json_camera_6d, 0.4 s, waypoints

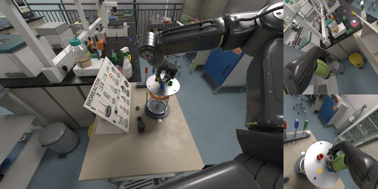R 108 -70 515, 3 69 72, 85 -40 35, 18, tips 15 31 124, 24 64 126, 6 64 126, -10 43 56, -22 42 51. L -476 -42 255, -1 69 72, 25 70 -67, 32, tips 15 -23 124, 21 -71 125, 4 -70 125, -12 -71 121, -27 -72 109. Base. Head -15 46. Camera 581, 0 -69 -72
{"right": {"position": [0.108, -0.070, 0.515], "rotation": [-0.529, -0.599, 0.601, 0.848, -0.401, 0.347], "gripper": 0.018, "thumb": [0.015, 0.031, 0.124], "index": [0.024, 0.064, 0.126], "middle": [0.006, 0.064, 0.126], "ring": [-0.010, 0.043, 0.056], "little": [-0.022, 0.042, 0.051]}, "left": {"position": [-0.476, -0.042, 0.255], "rotation": [0.967, -0.175, 0.186, 0.255, 0.698, -0.669], "gripper": 0.032, "thumb": [0.015, -0.023, 0.124], "index": [0.021, -0.071, 0.125], "middle": [0.004, -0.070, 0.125], "ring": [-0.012, -0.071, 0.121], "little": [-0.027, -0.072, 0.109]}, "base": [0.000, 0.000, 0.000], "head": [-0.260, 0.803]}

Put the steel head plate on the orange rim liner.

{"right": {"position": [0.104, -0.080, 0.519], "rotation": [-0.377, -0.654, 0.656, 0.925, -0.299, 0.234], "gripper": 0.003, "thumb": [0.019, 0.066, 0.106], "index": [0.021, 0.044, 0.118], "middle": [0.005, 0.045, 0.116], "ring": [-0.010, 0.043, 0.056], "little": [-0.021, 0.041, 0.052]}, "left": {"position": [-0.476, -0.041, 0.255], "rotation": [0.967, -0.175, 0.186, 0.255, 0.699, -0.669], "gripper": 0.032, "thumb": [0.016, -0.024, 0.124], "index": [0.021, -0.071, 0.125], "middle": [0.004, -0.070, 0.125], "ring": [-0.012, -0.071, 0.121], "little": [-0.027, -0.073, 0.109]}, "base": [0.000, 0.000, 0.000], "head": [-0.257, 0.803]}
